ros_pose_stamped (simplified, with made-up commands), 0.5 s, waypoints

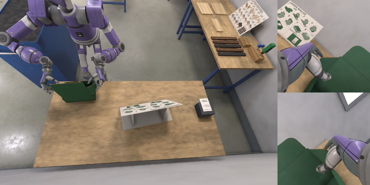R 551 -152 181, 65 68 -34, 73 -69 0, 46, tips 15 5 124, 15 89 126, 7 43 75, -10 41 66. L 549 122 181, 66 -67 -34, -71 -70 0, 46, tips 15 -5 124, 15 -89 125, 6 -43 74, -10 -40 66. Base. Camera 1049 346 1039, -43 12 -89, 12 99 8
right_pose: {position: {x: 0.5510, y: -0.1521, z: 0.1814}, orientation: {x: -0.751, y: -0.325, z: -0.529, w: 0.227}}
right_gripper: {position: 0.0464}
right_thumb: {thumb_x: 0.0152, thumb_y: 0.0047, thumb_z: 0.1245}
right_index: {index_x: 0.0153, index_y: 0.0890, index_z: 0.1257}
right_middle: {middle_x: 0.0066, middle_y: 0.0434, middle_z: 0.0746}
right_ring: {ring_x: -0.0099, ring_y: 0.0405, ring_z: 0.0660}
left_pose: {position: {x: 0.5488, y: 0.1220, z: 0.1807}, orientation: {x: 0.756, y: -0.317, z: 0.529, w: 0.221}}
left_gripper: {position: 0.0464}
left_thumb: {thumb_x: 0.0148, thumb_y: -0.0045, thumb_z: 0.1245}
left_index: {index_x: 0.0146, index_y: -0.0887, index_z: 0.1250}
left_middle: {middle_x: 0.0062, middle_y: -0.0432, middle_z: 0.0744}
left_ring: {ring_x: -0.0100, ring_y: -0.0404, ring_z: 0.0656}
base: {forward: 0.0000, left: 0.0000, turn_left: 0.000}

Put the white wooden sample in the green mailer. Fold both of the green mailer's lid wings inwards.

right_pose: {position: {x: 0.5375, y: -0.1868, z: 0.1801}, orientation: {x: -0.728, y: -0.373, z: -0.512, w: 0.261}}
right_gripper: {position: 0.0460}
right_thumb: {thumb_x: 0.0152, thumb_y: 0.0049, thumb_z: 0.1245}
right_index: {index_x: 0.0154, index_y: 0.0888, index_z: 0.1258}
right_middle: {middle_x: 0.0066, middle_y: 0.0435, middle_z: 0.0749}
right_ring: {ring_x: -0.0099, ring_y: 0.0405, ring_z: 0.0661}
left_pose: {position: {x: 0.5304, y: 0.1545, z: 0.1790}, orientation: {x: 0.738, y: -0.357, z: 0.516, w: 0.249}}
left_gripper: {position: 0.0466}
left_thumb: {thumb_x: 0.0148, thumb_y: -0.0043, thumb_z: 0.1242}
left_index: {index_x: 0.0146, index_y: -0.0890, index_z: 0.1250}
left_middle: {middle_x: 0.0062, middle_y: -0.0434, middle_z: 0.0738}
left_ring: {ring_x: -0.0101, ring_y: -0.0409, ring_z: 0.0654}
base: {forward: 0.0001, left: 0.0001, turn_left: 0.000}
